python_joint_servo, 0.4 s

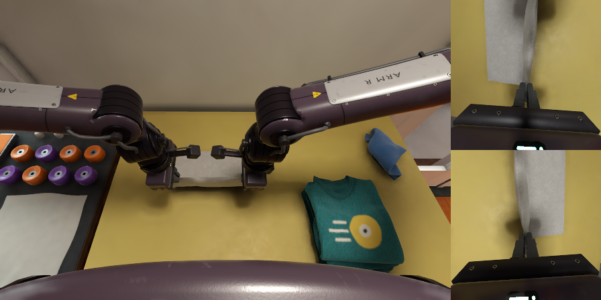R joints 104 27 -117 121 -61 -9 91, 392 -55 884, 16 10 -98, 99 0 16, 4. L joints 107 45 -121 127 -60 -9 77, 392 138 884, 15 -10 -98, -99 1 -15, 4. Torso joints 718. Base. Head 0 56. Camera 127 1 1417, 55 0 -83, 0 -100 0
right.servo_j([1.821, 0.476, -2.033, 2.120, -1.060, -0.151, 1.581])
right.gripper.move(0.004)
left.servo_j([1.866, 0.779, -2.115, 2.214, -1.051, -0.155, 1.348])
left.gripper.move(0.004)
torso.move(0.718)
base.move(0.000, 0.000, 0.000)
head.move(0.000, 0.979)

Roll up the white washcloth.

right.servo_j([1.741, 0.439, -2.097, 2.191, -1.020, -0.292, 1.654])
right.gripper.move(0.000)
left.servo_j([1.786, 0.777, -2.192, 2.298, -0.985, -0.320, 1.384])
left.gripper.move(0.000)
torso.move(0.717)
